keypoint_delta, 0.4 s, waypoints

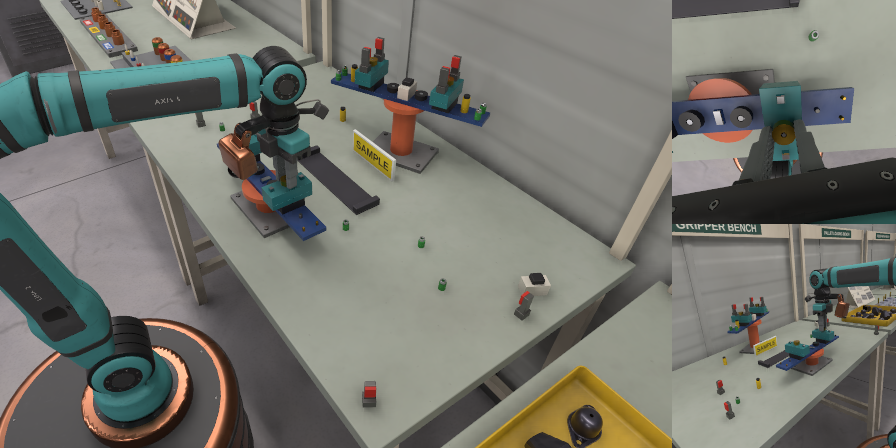R -103 634 836, 0 100 0, 68 0 -73, 25. Base. Camera 787, 0 67 74, 100 0 0

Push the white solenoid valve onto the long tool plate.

R500500500490500512509500489 B500499500
